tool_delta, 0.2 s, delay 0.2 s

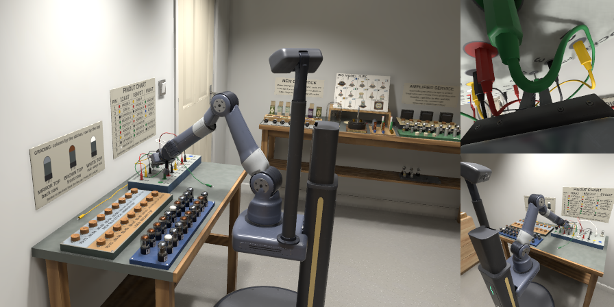R -348 690 2013, -50 59 64, -80 -4 -59, 10. Base. Camera 767, 1 29 96, 100 -3 0

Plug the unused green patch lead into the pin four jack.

R510499506500500500490
